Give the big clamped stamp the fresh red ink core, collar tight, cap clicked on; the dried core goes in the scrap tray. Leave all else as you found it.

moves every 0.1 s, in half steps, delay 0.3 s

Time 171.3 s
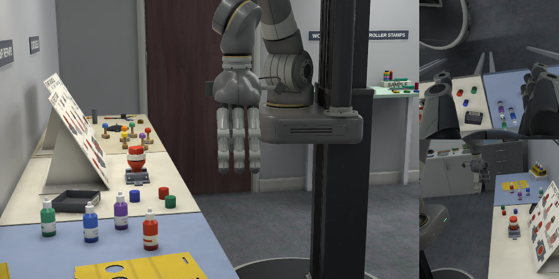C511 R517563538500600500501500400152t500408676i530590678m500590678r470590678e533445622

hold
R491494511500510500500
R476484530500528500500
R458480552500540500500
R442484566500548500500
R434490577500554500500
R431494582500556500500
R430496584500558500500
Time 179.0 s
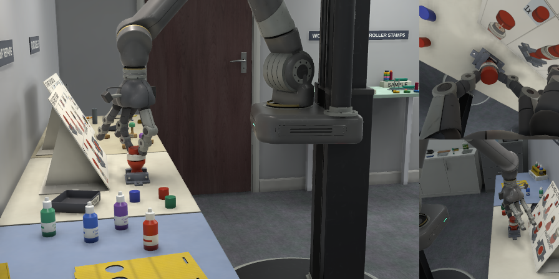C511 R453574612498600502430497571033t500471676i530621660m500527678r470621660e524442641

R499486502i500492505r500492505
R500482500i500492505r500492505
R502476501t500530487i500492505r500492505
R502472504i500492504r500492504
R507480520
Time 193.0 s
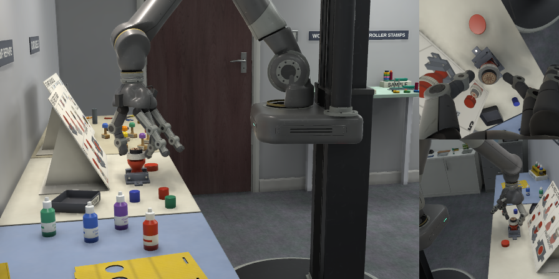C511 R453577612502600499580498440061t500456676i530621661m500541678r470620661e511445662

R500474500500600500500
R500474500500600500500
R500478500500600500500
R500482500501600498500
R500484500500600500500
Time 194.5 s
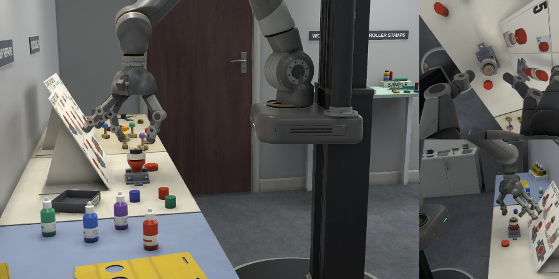C511 R453567612498600501407498537061t500456676i530625657m500541678r470625657e525440649

R501536498500586500500
R500528500500572500500
R500516500499548502500
R500506500501522503500
hold
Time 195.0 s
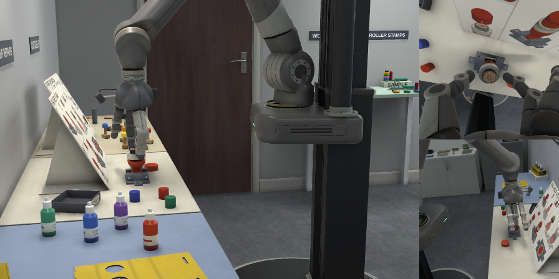C511 R453576612500600502469499595061t500456676i530625657m500541678r470625657e521442643

hold
hold
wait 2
R500502500
hold
hold
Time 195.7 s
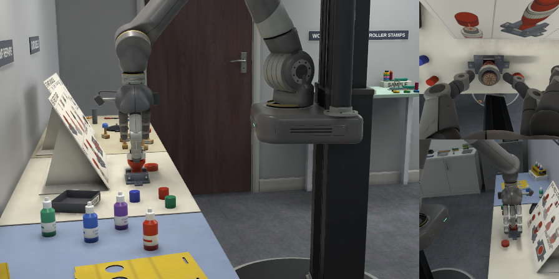C511 R453578612499600502484498599061t500456676i530625657m500541678r470625657e521443641

hold
Rt500508500m500492500
R500500500500498500500t500512500m500488500
Rt500512500m500488500
R499500502500498500500t500503499m500496499
R500500500t500510497i500495504m500482494r500495504
R500500500500498500500t500522493i500493506m500465486r500493506
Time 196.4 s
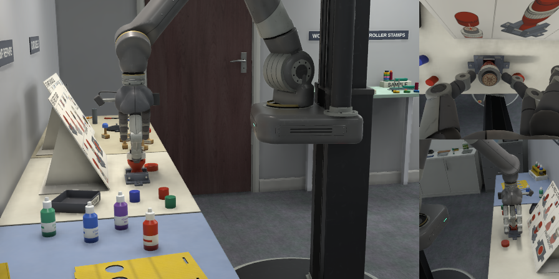C511 R453578612499600502484498599051t500461676i530625657m500535678r470625657e521443641

Rt500530489i500493506m500455479r500493506
R500498500500498500500i500492506r500492506
Rt500531488i500492506m500453478r500492506
R500498500500498500500i500492505r500492506
Ri500492505r500492505
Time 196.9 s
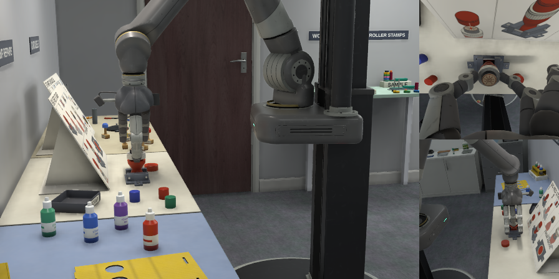C511 R453578612499600502482498598042t500466675i530620661m500531677r470620661e521443641

R500498500500498500500i500492505r500492505
Ri500492505r500492505
R500498500500498500500i500492505r500492505
Ri500491504r500493504
Ri500492504
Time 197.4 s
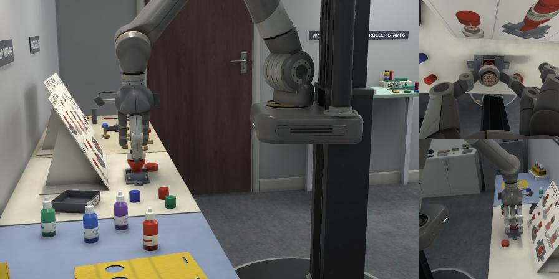C511 R453578612500600502481498598041t500467675i530607669m500531677r470607670e520443641

hold
hold
Ri500496501r500498500
Ri500493502r500495502
Rr500494502
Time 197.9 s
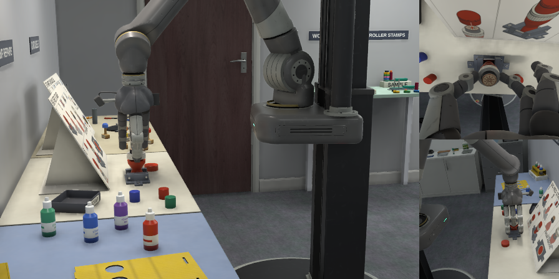C511 R453578612500600502480498598041t500467675i530596676m500531677r470598675e520443641

Ri500493502r500493502
Ri500493501
Ri500494501r500494501
Ri500494501r500494501
hold
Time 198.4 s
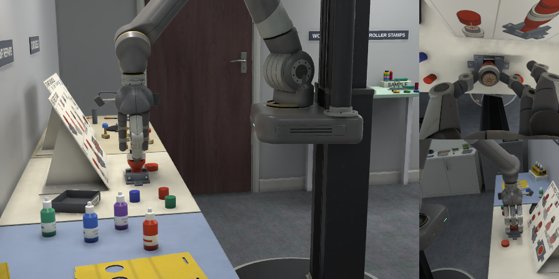C511 R453578612500600502480498598041t500467675i530587678m500531677r470590678e520443641

hold
R500498500500486500500
R500498500500472500500
R500498500500458500500
R500498500500442500500
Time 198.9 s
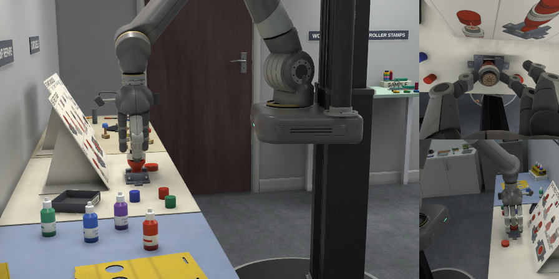C511 R453578612500600502478498598041t500467675i530580680m500531677r470584679e520443641

R502498501500420500500
R502498501500404500500
R500498500498398499500
R500498500500396500500
R502498501500394500500
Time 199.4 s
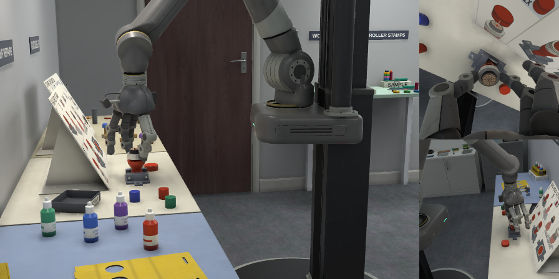C511 R453578612498600502428498570041t500467675i530580680m500531677r470584679e520443644

R502498501500396500500
R500500500501396498500
R500498500501396498500
R500498500500396500500
R500500500500396500500
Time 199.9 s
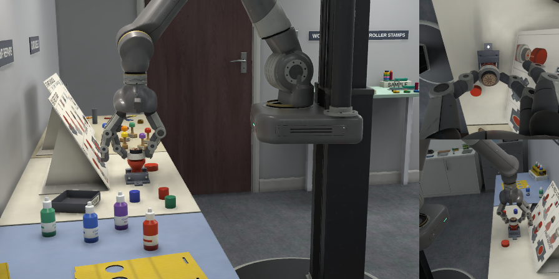C511 R453578612498600500403498477041t500467675i530580680m500531677r470584679e518443650

R499498502500396500500
R499498502500396500500e483506532
R500500500500396500500
R500500500500396500500
R500498500500396500500
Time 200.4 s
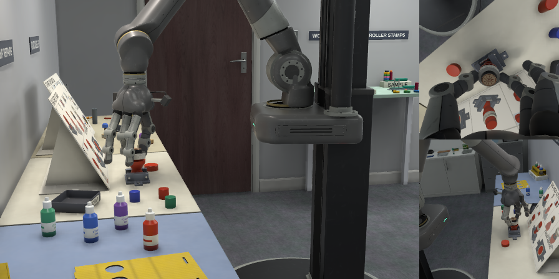C511 R453578612499600499468498405041t500467675i530580680m500531677r470584679e515444656

R500500500501396498500
R500500500501396498500
R500500500500396500500
R500500500500396500500
R500500500500398500500
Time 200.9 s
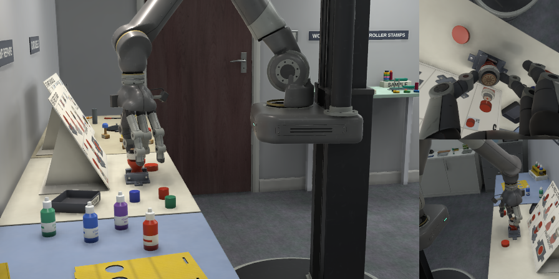C511 R453578612501600499563498422041t500467675i530580680m500531677r470584679e510446663

R500500500500414500500
R500500500500436500500
R500500500500464500500
hold
hold
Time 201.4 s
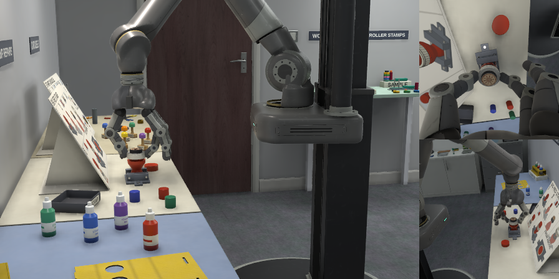C511 R453578612502600500600498502041t500467675i530580680m500531677r470584679e506449670

Rt500524492i500496500m500463486r500495501
R500500500500502500500t500508498i500499500m500487497r500498500
Rt500499500i500501500m500501500r500501500
R500500500500502500500t500498500m500502500
Rt500497500m500502500
R500500500500504500500t500496500m500503500
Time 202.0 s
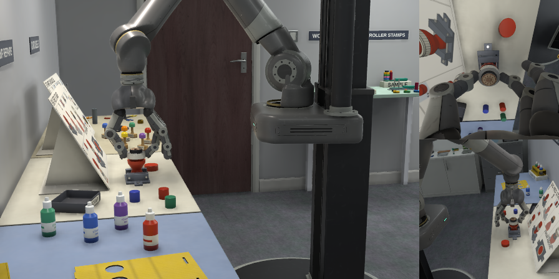C511 R453578612502600500599498511042t500466675i530577680m500531678r470581679e505450671

R500500500500516500500t500491500i500520494m500508500r500515494
R500500500500532500500t500493500i500525491r500527488
R500498500500560500500i500529487m500505500r500525488
R502496501500588500500t500498501i500524486r500524486
R500492500500598500500i500519488r500515490
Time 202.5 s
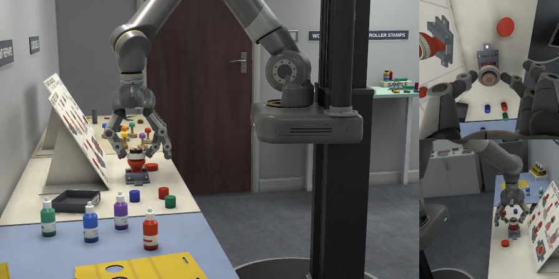C511 R453578612502600500600498508049t500462675i530580679m500535678r470584679e505450671

R500488500500600500500i500513490r500509494
R500484500500602500500i500507494r500506495
R500480500500600500500r500504496
R500476500500600500500i500502498
R501476503500600500500r500502498
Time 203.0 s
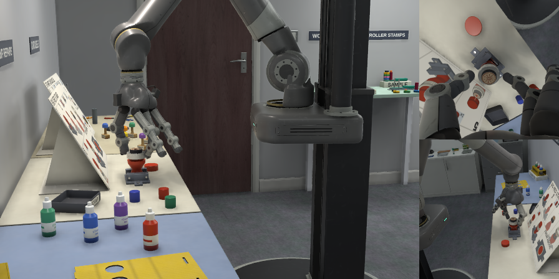C511 R453576612502600499574498432062t500456676i530621660m500541678r470620661e510446665

R502476501502600501500r500501500
R500478500500600500500
R500482500500600500500
R500486500500600500500r500499500
R501490498500600500500
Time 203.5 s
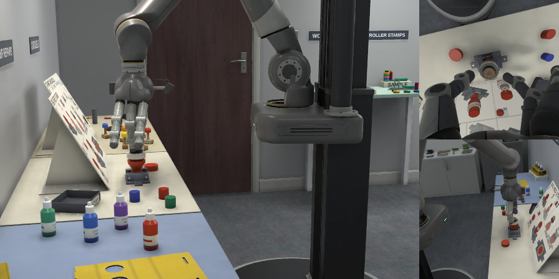C511 R453570613500600498485498401061t500456676i530624657m500541678r470625656e518442659

R500494500500600500500
R499498502500600500500r500501499
R500500500500596500500
R501502498500596500500
R500506500500596500500
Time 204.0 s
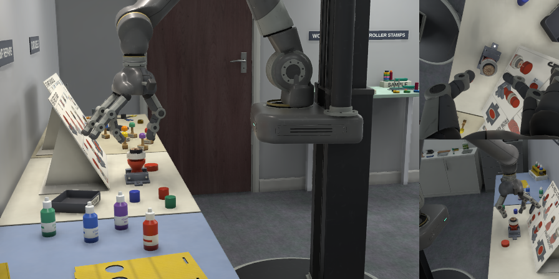C511 R453567612498600499414498448061t500456676i530624657m500541678r470624657e523440654

R500514500500596500500
R500522500500596500500
R500530500500594500500
R500536500500594500500
R500534500500586500500
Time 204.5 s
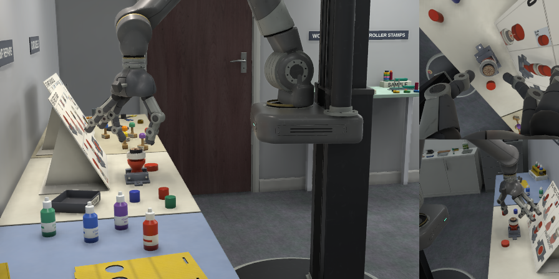C511 R453568612499600501412498548061t500456676i530624657m500541678r470625657e523440650

R500526500499570502500
R502514501499544502500e495504497
R500504500500518500500
hold
hold
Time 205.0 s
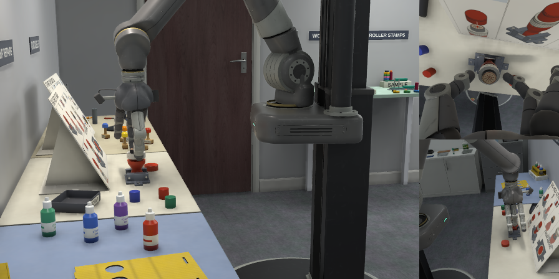C511 R453577612500600501476499597061t500456676i530624657m500541678r470624657e520442644

Rt500501500
Rt500509500m500491501
Rt500512500m500489501
R502500501500498500500t500512500m500488500
Rt500505499i500500501m500494498r500499501
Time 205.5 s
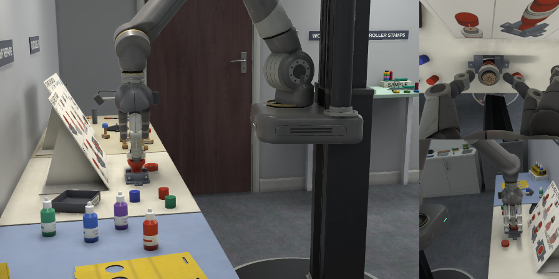C511 R453577612500600501484499599061t500457676i530624657m500541678r470624657e519443645

R500500500500498500500t500514496i500496503m500479493r500497503
Rt500525491i500493506m500462484r500495505
R500500500500498500500t500532487i500493506m500453478r500492506
Ri500492506m500454478r500492506
R500498500t500532488i500492506m500453478r500492506
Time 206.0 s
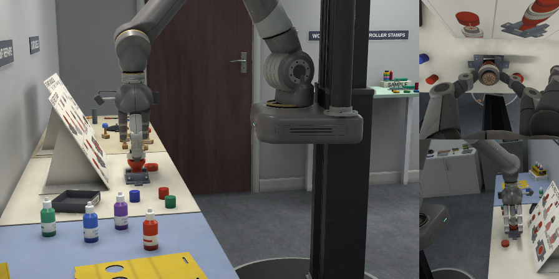C511 R453577612500600501482499598043t500466676i530622659m500532678r470623658e519443645

R500498500500498500500i500492506r500492505
Ri500492505r500492505
R500498500500498500500i500492505r500492505
Ri500492505r500492505
R500498500500498500500i500492505r500492505
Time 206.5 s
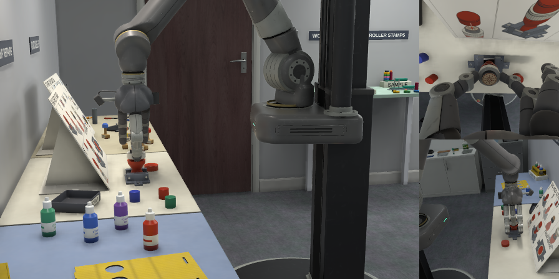C511 R453578612500600502481498598041t500467675i530611668m500531677r470611667e519443645

Ri500492504r500492504
R500498500500498500500i500495502r500492504
hold
Ri500497501
hold
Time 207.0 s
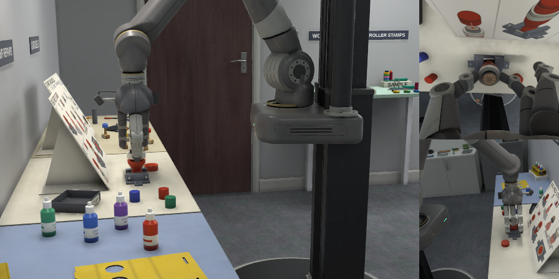C511 R453577612500600502480498598041t500467675i530599675m500531677r470599674e519443645

hold
Ri500496501r500497500
Ri500492502r500493502
Ri500492502r500493502
Ri500492502r500491502
Ri500492502r500492502
Ri500492501r500493501
